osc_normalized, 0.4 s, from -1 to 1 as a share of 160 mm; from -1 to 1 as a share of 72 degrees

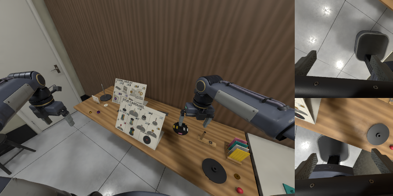R 400 -195 376, 0 0 -100, 0 -100 0, 110. L 341 462 392, 0 0 -100, 0 -100 0, 110. Base. Camera 57 5 774, 81 7 -59, 8 -100 0

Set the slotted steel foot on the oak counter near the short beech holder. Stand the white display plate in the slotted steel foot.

[0.007, 0.008, -0.001, 0.000, 0.000, 0.000, -1.00, 0.007, 0.008, -0.005, 0.000, 0.000, 0.000, -1.00, 0.427, 0.611, -0.036]
